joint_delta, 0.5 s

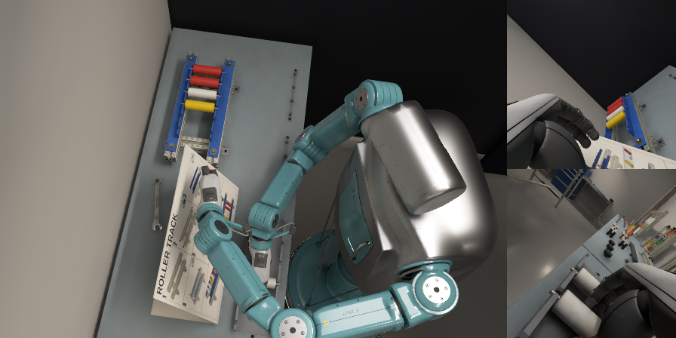R joints 27 10 -51 98 40 -61 -24, 376 73 808, 3 13 -99, 26 95 14, 38, tips 15 20 124, 21 74 125, 4 74 125. L joints 90 12 -92 77 127 -32 -49, 489 -139 1037, 2 -42 -91, -1 91 -42, 39, tips 15 -20 124, 21 -74 125, 4 -74 125. Torso joints 330. Base. Camera 511 419 2365, -10 -41 -91, -99 14 4

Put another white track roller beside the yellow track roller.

R500500500500500500500486t500507500i500492500m500493500 L500500500500500500500501t500500500i500500500m500500500 B500500500
